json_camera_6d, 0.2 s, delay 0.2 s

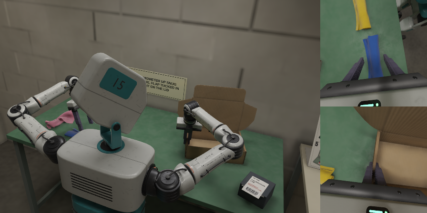R 146 193 1453, -2 72 69, 99 9 -6, 9. L -414 104 1473, 17 91 37, -42 41 -81, 75. Camera 901, 5 -88 -47
{"right": {"position": [0.146, 0.193, 1.453], "rotation": [0.108, -0.686, 0.719, 0.994, 0.091, -0.062], "gripper": 0.009}, "left": {"position": [-0.414, 0.104, 1.473], "rotation": [0.893, 0.014, -0.449, -0.415, 0.408, -0.813], "gripper": 0.075}}

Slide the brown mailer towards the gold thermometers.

{"right": {"position": [0.111, 0.181, 1.471], "rotation": [0.297, -0.665, 0.685, 0.954, 0.182, -0.237], "gripper": 0.006}, "left": {"position": [-0.414, 0.104, 1.473], "rotation": [0.893, 0.013, -0.449, -0.415, 0.408, -0.813], "gripper": 0.075}}
